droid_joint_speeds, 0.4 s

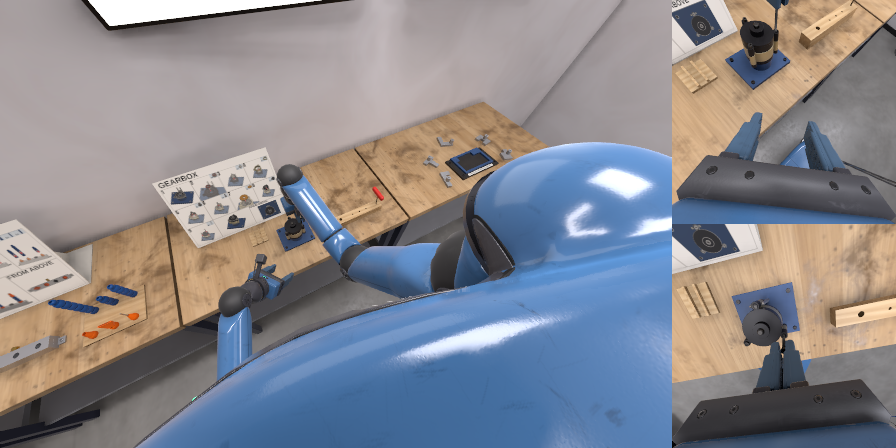R joints -11 23 86 0 -109 -167, 557 -124 158, 0 0 -100, -4 -100 0, 7. L joints -20 -18 120 22 -68 145, 394 20 136, 39 -52 -76, -80 -60 0, 60. Torso joints 831. Base. Camera 90 -31 881, 45 -24 -86, -47 -88 0

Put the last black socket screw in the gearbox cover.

[0.00, -0.01, -0.02, 0.00, 0.03, 0.00, 1.00, 0.00, 0.00, 0.00, 0.00, 0.00, 0.00, 0.36, 0.000, 0.000, 0.000, 0.000]
